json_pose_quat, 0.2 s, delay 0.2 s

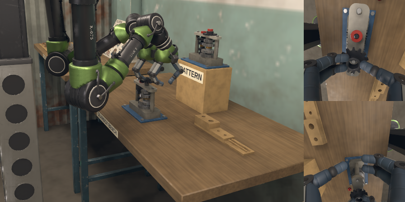R 410 -99 178, 0 0 -100, -100 0 0, 26, tips 0 -22 129, 12 21 130, -12 21 130. L 410 54 155, -5 -1 -100, 100 0 -5, 21, tips 0 19 128, 12 -18 130, -12 -20 131. Base. Camera -190 -1169 529, 43 84 -32, 90 -44 3
{"right": {"position": [0.410, -0.099, 0.178], "rotation": [0.003, -0.707, 0.707, -0.001], "gripper": 0.026, "thumb": [0.000, -0.022, 0.129], "index": [0.012, 0.021, 0.130], "middle": [-0.012, 0.021, 0.130]}, "left": {"position": [0.410, 0.054, 0.155], "rotation": [0.015, -0.706, -0.708, 0.020], "gripper": 0.021, "thumb": [0.000, 0.019, 0.128], "index": [0.012, -0.018, 0.130], "middle": [-0.012, -0.020, 0.131]}, "base": [0.000, 0.000, 0.000]}

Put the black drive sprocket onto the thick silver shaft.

{"right": {"gripper": 0.027, "index": [0.012, 0.022, 0.130], "middle": [-0.012, 0.022, 0.130]}, "left": {"position": [0.409, 0.054, 0.138], "rotation": [0.015, -0.707, -0.707, 0.020], "gripper": 0.006, "thumb": [0.000, 0.012, 0.125], "index": [0.012, -0.010, 0.126], "middle": [-0.012, -0.011, 0.127]}}
